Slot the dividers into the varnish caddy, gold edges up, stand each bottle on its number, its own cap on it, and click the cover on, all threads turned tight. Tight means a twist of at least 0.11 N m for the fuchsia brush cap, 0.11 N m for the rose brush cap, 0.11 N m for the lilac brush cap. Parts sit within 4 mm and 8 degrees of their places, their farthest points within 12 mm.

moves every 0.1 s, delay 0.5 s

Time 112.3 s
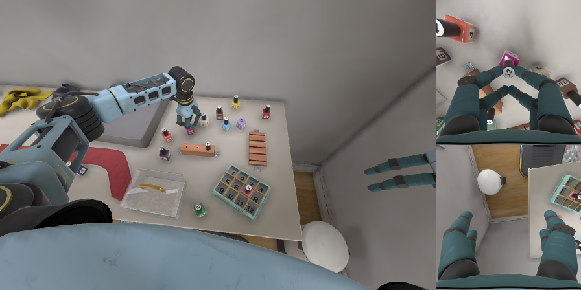C558 R592589278500600500403500523112t519434631i519566631m481566631r481434631e614554212 L462644366498600500554501584014t518515630i519485630m481495627r481506627e407575312

L500501509500438500500
L498501510500435499500
L496501510500434499500
L494501509500433500500
L493501507500433500500e513500504
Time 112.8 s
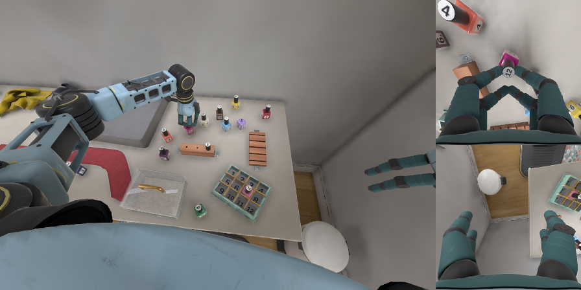C558 R592589278500600500403500523112t519434631i519566631m481566631r481434631e614554211 L463642367498600500526501597014t518515630i519485630m481495627r481506627e408574312

L491501506500433500500
L490501505500433500500
L489501503500433500500
L489501502500433499500
L488502500500433499500
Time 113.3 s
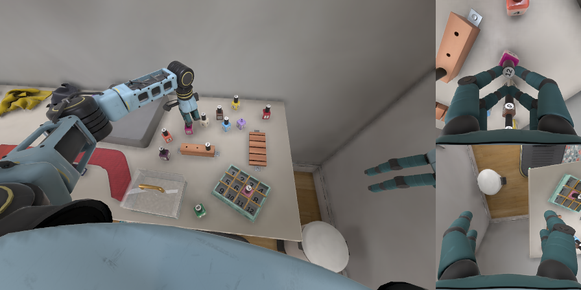C558 R592589278500600500403500523112t519434631i519566631m481566631r481434631e614554211 L462642371499600498441501581014t518515630i519485630m481495627r481506627e411576312

L488502498500433500500
L489501496500432500500e499503498
L490501494500432500500e498503498
L491501492500433499500e497503498
L493502491499437499500
